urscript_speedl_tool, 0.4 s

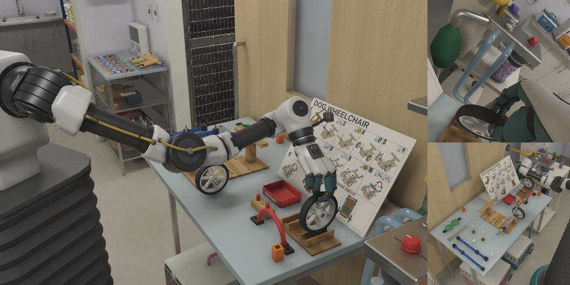R 248 578 903, 0 100 0, 43 0 -90, 15, tips 15 31 124, 24 61 125, 7 61 125, -9 40 60, -21 39 54. Base. Camera 734, -2 42 91, 100 5 0

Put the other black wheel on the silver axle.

speedl(in_tool([0.000, -0.001, -0.023, 0.00, 0.00, 0.00]), a=5)
rq_move(254)
set_thumb([0.000, 0.000, 0.000])
set_index([0.000, 0.000, 0.000])
set_middle([0.000, 0.000, 0.000])
set_ring([-0.001, 0.003, -0.007])
set_little([-0.002, 0.004, -0.006])
set_base([0.000, 0.000, 0.000])
